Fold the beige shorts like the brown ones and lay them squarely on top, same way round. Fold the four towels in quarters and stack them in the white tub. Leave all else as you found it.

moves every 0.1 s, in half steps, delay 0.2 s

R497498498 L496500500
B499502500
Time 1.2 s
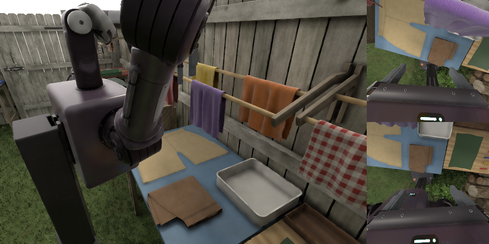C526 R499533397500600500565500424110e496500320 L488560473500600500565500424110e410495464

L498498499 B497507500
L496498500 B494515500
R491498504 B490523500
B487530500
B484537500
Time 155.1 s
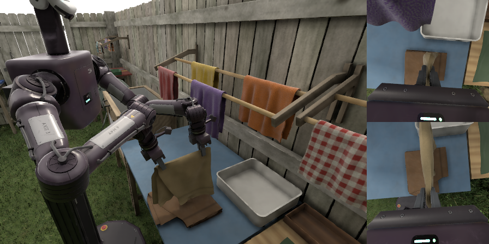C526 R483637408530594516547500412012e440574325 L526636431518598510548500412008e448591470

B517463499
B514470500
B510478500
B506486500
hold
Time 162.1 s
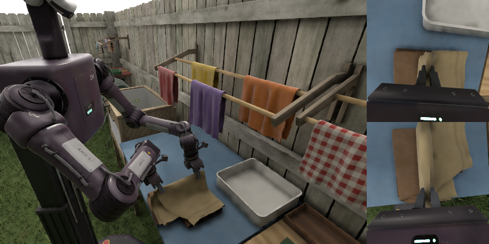C526 R474678421535593506547487413012e458597341 L518678444524597499547487413008e433612489

R486526524497500498500 L486526524495500497500
R484526523497500498500 L484526523495500497500
R484524523495500497500 L485524521495500497500
R485522521496500495500 L485522521495500497500
R486522520497500498500 L486522520
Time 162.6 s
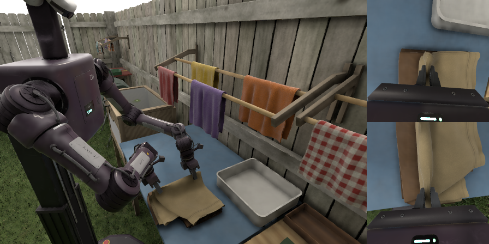C526 R471685427537593502547483413012e456601351 L515685451526596495547483413008e427612496

R487522518497500498500 L489522519497498498500
R488520516497500498500 L488522516497500498500
R489518514 L489520514497500498500
R489516514498500499500 L490516513497500498500
R490516513497500498500 L491516515497500498500
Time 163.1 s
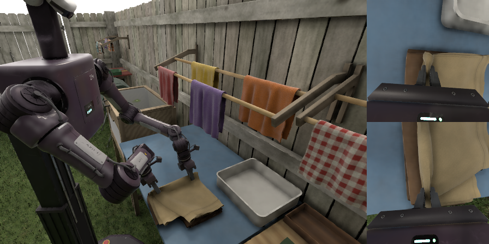C526 R468692433539592498546479414012e454603359 L512692456528596492546479414008e423612500

R491516511 L491518515
R490516513498500499500 L492518514498498499500e501496510
L493514512e503496507
R496508500
L493512508
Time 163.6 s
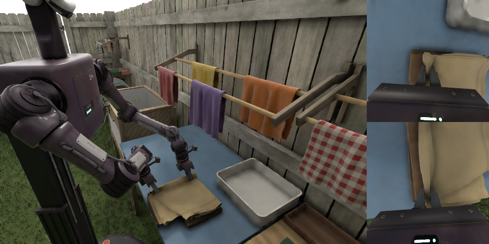C526 R466695437542591496546475415012e452605365 L510695458531594488546474415009e421611503

hold
hold
hold
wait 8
R497498498 L494504506
R497492498 L494496506
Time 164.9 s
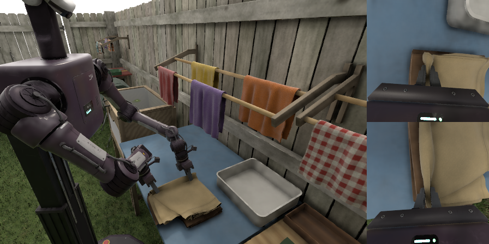C526 R466695437542591496546475415012e452605365 L510695459531594487546474415009e421611503

R498492499 L495494504
R498492499 L496494502502500501500
R497494498495500497500 L497496501497500498500
R496496500490500494500 L496496502490500494500
R495496504488500493500 L494496506488500493500
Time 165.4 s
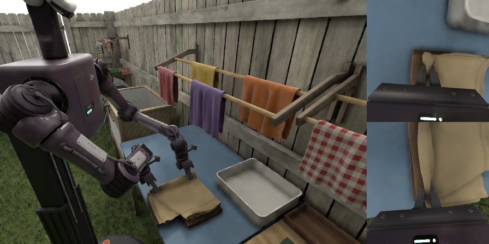C526 R466694437542591495546474415012e452605364 L510693459530594487546474415008e420611504

R493496508486500492500 L494498510488500493500
R491498511486500492500 L494498510486500492500
R491498511488500493500e484500542 L491498511486500492500
R494498506493500496500 L493498508
R497498501
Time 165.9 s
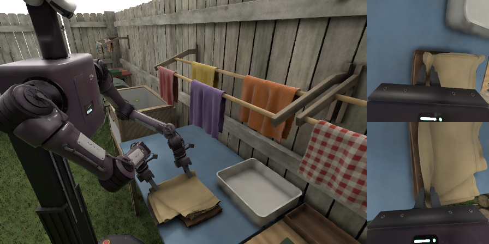C526 R465693439548586484544461419012e446607374 L509693462537590476543460419008e414610509

hold
hold
hold
hold
L498498496
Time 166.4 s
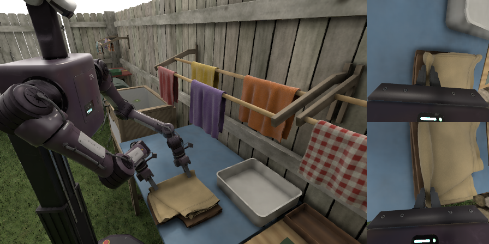C526 R465693439548586483543460419012e446607375 L509693462537589475543460419008e414610509

R496500500
L500500496
hold
hold
R498496499500500500510 L497496498500500500510
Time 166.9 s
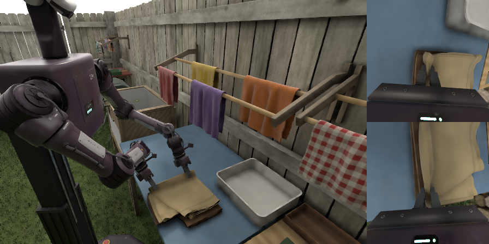C526 R465693440548586483543460419012e446607375 L509693462537589475543460419008e414610509

R498494499500500500522 L496496500500500500525
R496494500 L497496501
R496494500500500500538 L497494501500500500540
R497494501 L497492501500500500534
R497494501500500500521 L497492501500500500521
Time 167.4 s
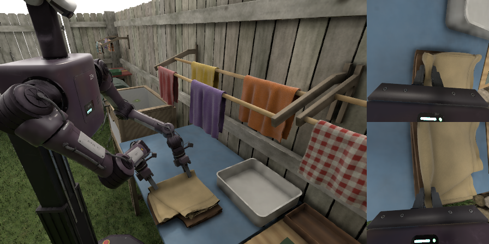C526 R464692440548586483543459420030e445608375 L508692462537590475543460419031e414610509

R497494501 L497494501
R496494502 L497494501
R496494502 L495494501
R496494502 L495494501
R495490504504500500500 L494490506504498500500
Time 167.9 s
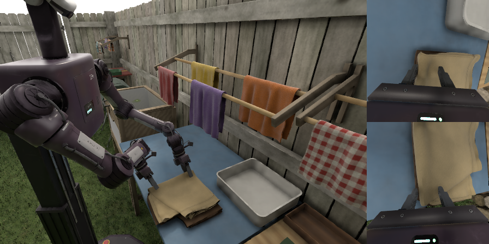C526 R464691441548586483543459420051e445608375 L508691463537590475543460419052e413610510

R494486506510500503500 L493486508509498501500
R494480506509500505500 L490480508510500503500
R493474508509500505500 L490474508510500503500
R490468508509500505500 L491466511511500502500
R491462511509500505500 L487464513511500502500
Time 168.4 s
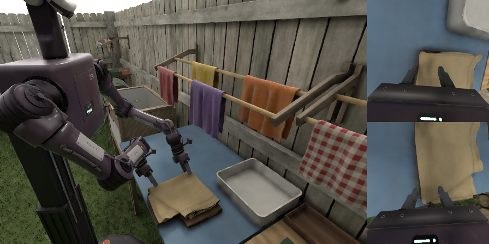C526 R463687443545588488545466417051e445609372 L506686466535592481545466417052e413609512

R490458513510500503500 L486460515510498503500
R490458513510500503500 L487460513510498503500
R494472506 L491472507
hold
L497500498502500501500
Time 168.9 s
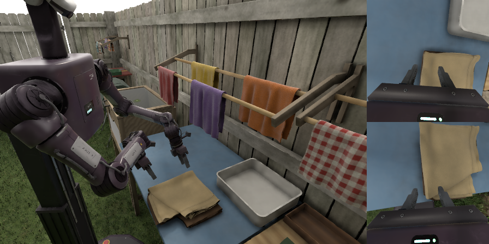C526 R461677446542591495546474415051e441612369 L504677469534593489546474415052e412607514

hold
hold
B500500501
B498500508
B495499522
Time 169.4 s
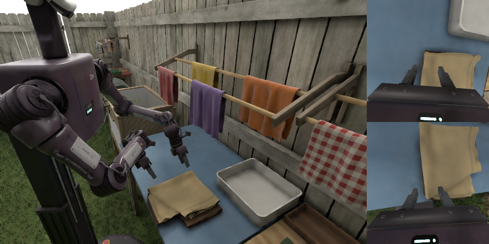C526 R461677446542591495546474415051e441612369 L504677469533594490546474415052e412607514

R496498500 B492497537
L496496500 B490495550
B488494560
B487494567
B487494570
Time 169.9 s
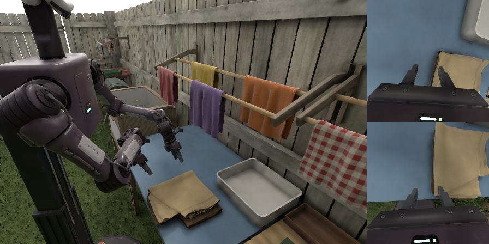C526 R449677457542591502560474425051e443612376 L487677487535594496561474425052e392607515

B487493570
B487494566
B489495558
B491496547
B493497534
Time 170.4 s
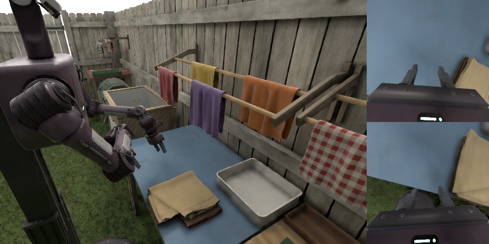C526 R431677467541591512576474440051e444612388 L462677505535594504576474440052e360607509

B496498519
hold
hold
hold
hold
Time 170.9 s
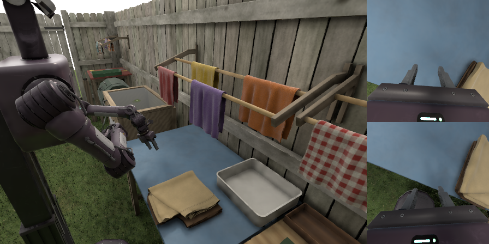C526 R426677469540591515580474445051e444612391 L454677508534594506580474446052e352607506

hold
hold
hold
hold
hold
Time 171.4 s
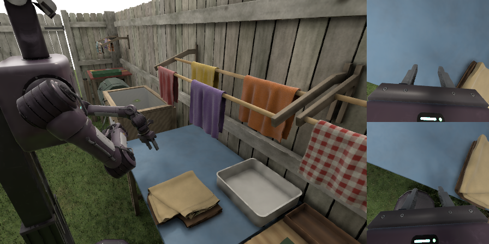C526 R426677469540591515580474445051e444612391 L454677508534594506580474446052e352607506

R520484498500494500500 L523480500509512496500
R540466496502486501500 L547460503518524492500
R551460493502484501500 L557452501522528490500
R554460495501484498500e521500468 L557450499522526490500
R554458495501484498500e517502464 L551448500522526490500
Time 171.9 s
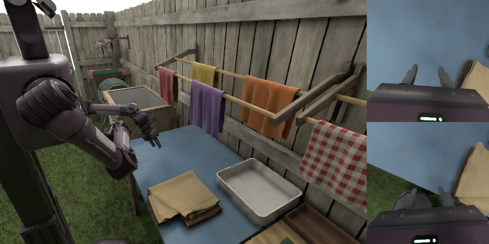C526 R433671468538591518584475452051e448611387 L462671509540591511570477432052e356606509

R554456495502486497500e515502463 L548448501523526493500
R554456495503486495500e514502464 L547448500523524493500
R557454494503486495500e514500469 L546446497523524493500
R561452492503484495500e513498470 L543444498525524494500
R562452493503484495500e510498471 L543442498525524494500
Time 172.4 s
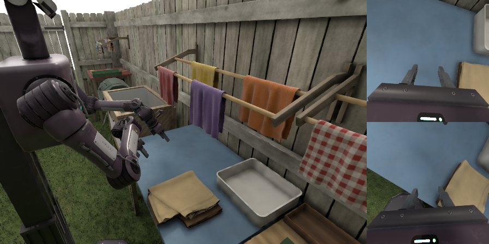C526 R449660468537589525589473464051e451612376 L476657510550585519550490414052e364603513

R562450493502486492500e504500474 L541442497524522495500
R561448492502486492500e502500480 L540442496525522496500
R561448492503486490500e503498483 L536442494525522496500
R562446493503486490500e499502486 L535440493525520496497
R563444491502488489500e494504490 L533440492524520498497
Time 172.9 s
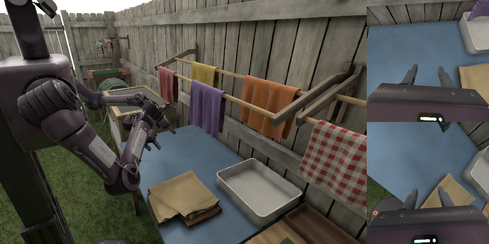C526 R466646466539586533592468476051e451613369 L488641509558577526530510405052e372597517

R563444491503488488500e494502494 L531440491524520498500
R561442492503488488500e498502499 L529440490524520498500
R561442492501488487497e497502505 L527438490526518499500
R560440494502488485497e498500511 L525438489526518499500
R559440491502488485500e500502512 L525438489525518501500
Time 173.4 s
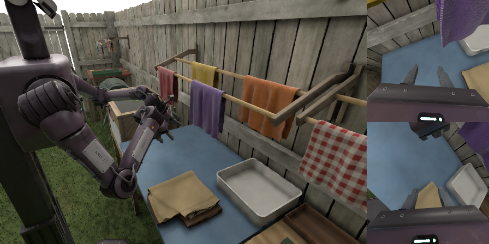C526 R484631465543581540590459487051e448614369 L496625508565569533513532406049e380592520

R557438490500490484500e502498515 L522440490525516501500
R554438490500490484500e507494516 L519438488525516501500
R553436489500490481500e513492517 L515440486525516501500
R551436488500490481500e516492516 L516438484525516501500
R551436488500492481500e519488516 L514440485524516503500
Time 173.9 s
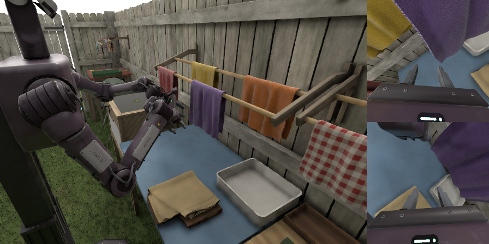C526 R500615463550574545584445496048e447615373 L503609505570561537498554416049e388586521

R549436487498492480500e521486512 L512440484524516503500
R546434485498492480500e526484511 L510440483526514504500
R543434486498494480500e529482510 L508440482526514504500
R540434484496494479500e529482506 L507440481526514504500
R538436483494494478500e534480502 L507440481525514505500
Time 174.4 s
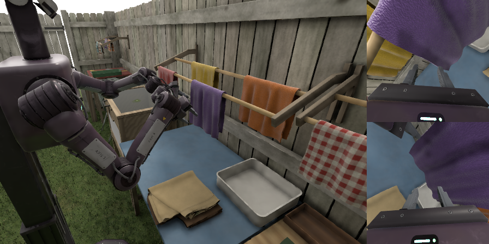C526 R514598460559565548573431503048e451612378 L507593501574554541484572433049e396581520

R534434483494496478500e539476497 L504440481523514504500
R532436482494496478500e537474496 L501444479523514504500
R528434480494496478500e534478494 L499444478525512505500e532492477
R526434476493496477500e530478492 L499444478525512505497e534506467
R523434474490498478500e534476490 L498446476525512505500e533514459
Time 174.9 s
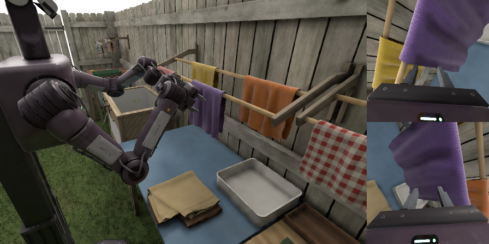C526 R525579455570554547555417512048e458607380 L508576496577547543472585456049e405579515

R521436473490500478500e535474488 L495446474525512505500e534520450
R517436471490500478500e531478486 L493446473525514505500e531530439
R512442472492500479500e527482486 L491452476522512506500e526530441
R506462482494500487500e520486486 L492470486514506504500e514512469
Re512490488 Le502494501
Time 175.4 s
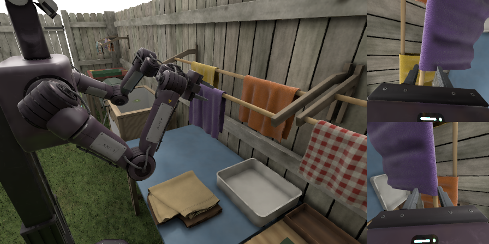C526 R530564449579543544539410519048e464603379 L508564490580543543464590477046e414587498

L493494500
hold
hold
hold
hold
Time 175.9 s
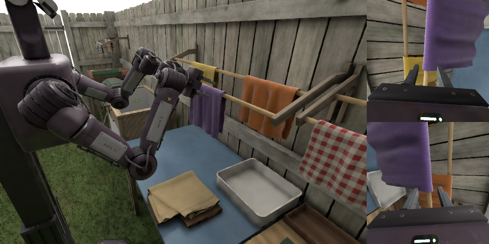C526 R531563448580542543537409520048e465602379 L508563490580542543463591480046e414588497

hold
hold
R494496499 L494496499
L491494499
R496496500
R496496500
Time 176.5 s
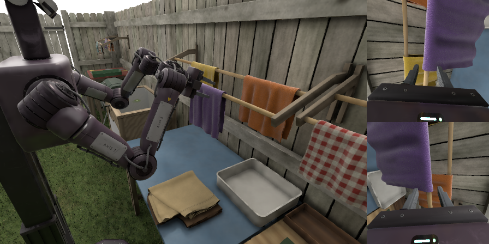C526 R531563448580542543537409520048e464603379 L508562490580542543463591480046e414588496

hold
hold
R509502505 L510502503
R522508511 L522508511e483444580
R528512512 L525512517e477448575
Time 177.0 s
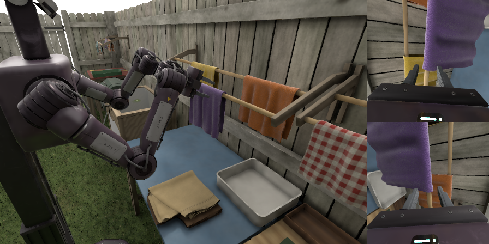C526 R531563449580542543537409520048e466602378 L509563489580542543463591480046e414586499

R525512513 L522512513e481458556
R520510510 L519510511e485464540
R515508506 L514510508e490466533
R511508504 L510508506
R509508505 L508506507
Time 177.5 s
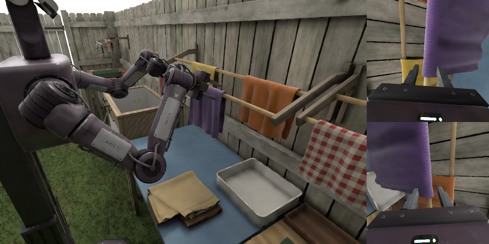C526 R539567452580543543537410520048e474595365 L516567493580542543463591480046e410576512

R506508506 L506508506
R505508503 L504508505
R503506502 L502508504
R501506503 L501506503
R501506503 L500506500
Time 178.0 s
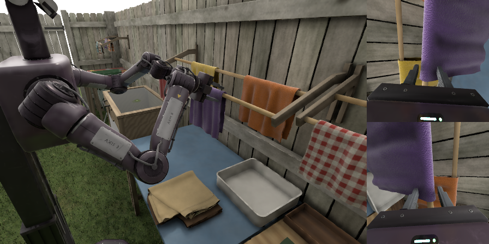C526 R542569453580543543537410520048e476592361 L518569495580542543463591480046e409573515

R499506502 L498504499
L497504501
hold
R496498500500500500497 L496498500
hold
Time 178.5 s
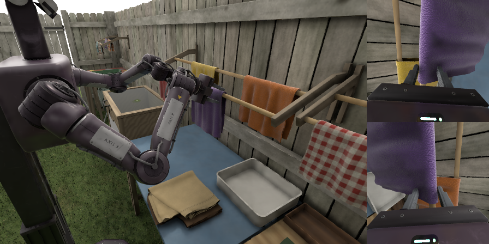C526 R542571453580542543537409520048e477591359 L519571495580542543463591480046e408572516

hold
R496496500500500500508
hold
hold
R498498499
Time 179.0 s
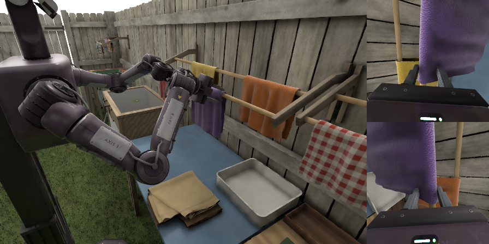C526 R542571453580543543537410520046e477591359 L519571495580542543463591480046e408572516

hold
hold
R496498500
hold
hold
hold
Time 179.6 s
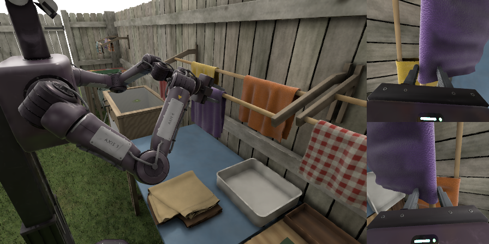C526 R542571453580543543537410520046e477591359 L519571495580542543463591480046e408572516

hold
L497500501
hold
hold
hold
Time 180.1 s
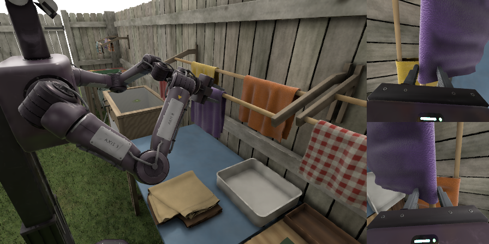C526 R542571453580543543537410520046e477591359 L519571495580542543463591480046e408572516

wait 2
R496498500 L497500498
R496500500
R496502500 L496502500
R498502499 L497504501
R500502500 L500504500
R502504501 L502504501
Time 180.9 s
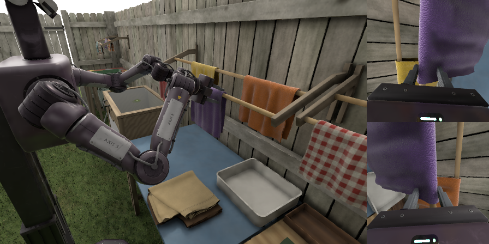C526 R542571453580542543537409520046e477591359 L519571495580542543463591480046e408572516

R503504502 L503506502
R507504504 L504506505
R508504507 L508504507
R508504507 L509504505
L505504503
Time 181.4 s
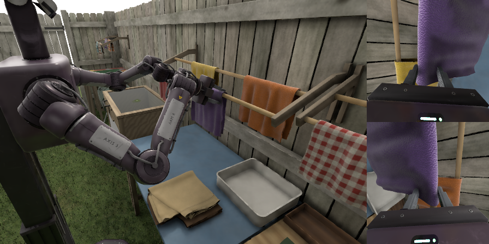C526 R544572454580542543537409520046e478589358 L521572496580542543463591480046e408570517

hold
L497500501
hold
R497498501
hold
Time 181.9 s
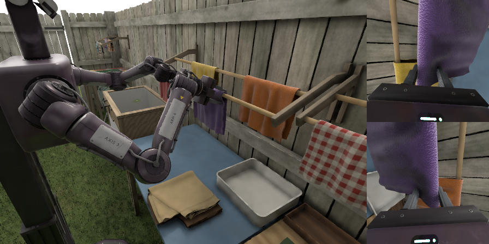C526 R545573455580543543537409520046e478589358 L522573497580542543463591480046e408569517

hold
hold
hold
hold
hold
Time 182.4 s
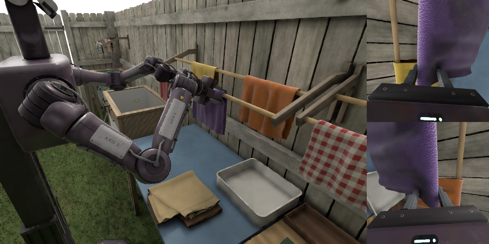C526 R545573455580543543537409520046e478589358 L522573497580542543463591480046e408569517

hold
hold
hold
R497496501500500500497 L497496501500500500497
R499494502 L497494501
